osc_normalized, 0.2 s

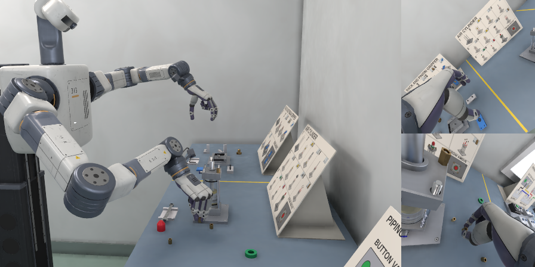R 533 -127 47, 0 0 -100, 89 -45 0, 0, tips 15 35 125, 16 54 126, 7 44 63, -10 41 56, -22 41 51. L 499 370 273, 0 0 -100, -98 17 0, 72, tips 15 -4 124, 23 -90 126, 6 -90 125, -10 -40 66, -21 -39 59. Base. Camera 629 -1146 517, -9 98 -20, 100 9 -1

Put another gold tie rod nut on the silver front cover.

[0.001, 0.014, 0.027, 0.000, 0.000, 0.028, 1.00, 0.000, 0.000, 0.000, 0.000, 0.000, 0.000, 0.000, 0.000, 0.000, 0.002, 0.011, -0.005, -0.003, 0.008, 0.000, 0.000, 0.000, 0.000, 0.000, 0.000, 0.000, -0.49, 0.000, 0.000, 0.000, 0.000, 0.000, 0.000, 0.000, 0.000, 0.000, 0.000, 0.000, 0.000, 0.000, 0.000, 0.000, 0.000, 0.000, 0.000]
